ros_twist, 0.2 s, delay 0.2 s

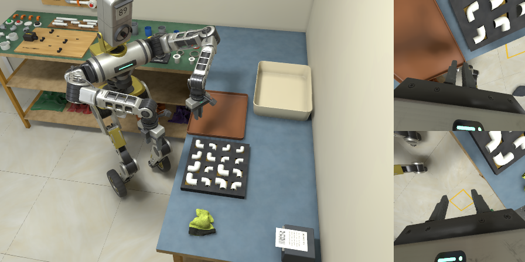R 534 -110 183, 0 0 -100, 97 26 0, 55. L 472 170 138, 0 -1 -100, 8 -100 0, 13. Base. Camera 1433 -513 1292, -56 39 -73, 59 81 -2

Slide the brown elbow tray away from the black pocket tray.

right_twist: {linear: {x: 0.000, y: 0.000, z: 0.000}, angular: {x: 0.00, y: 0.00, z: 0.00}}
right_gripper: {position: 0.055}
left_twist: {linear: {x: 0.084, y: 0.080, z: -0.132}, angular: {x: -0.01, y: 0.01, z: 1.23}}
left_gripper: {position: 0.013}
cmd_vel: {linear: {x: 0.000, y: 0.000}, angular: {z: 0.00}}
